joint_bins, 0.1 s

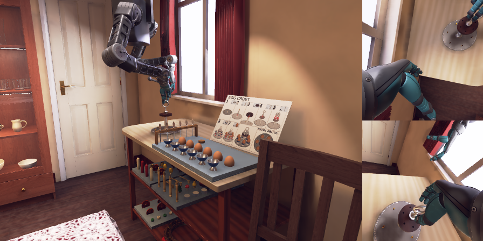R joints -7 45 -54 120 40 -46 -35, 203 -66 209, -1 0 -100, 10 100 0, 40, tips 15 19 125, 24 74 125, 7 75 125, -10 40 66. L joints -39 19 -7 138 9 -104 12, 143 241 284, -70 11 -71, -71 5 70, 96, tips 15 12 123, 21 -106 124, 4 -106 125, -13 -107 122. Torso joints 715. Base. Camera 530 -1706 436, -13 97 -21, 99 13 -1

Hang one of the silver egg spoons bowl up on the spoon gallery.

128 130 130 135 128 123 132 107 128 128 128 128 128 128 128 128 128 128 128 128 128 128 128 128 128 128 128 255 128 128 128 128 128 128 128 128 128 128 128 128 128 128 128 128
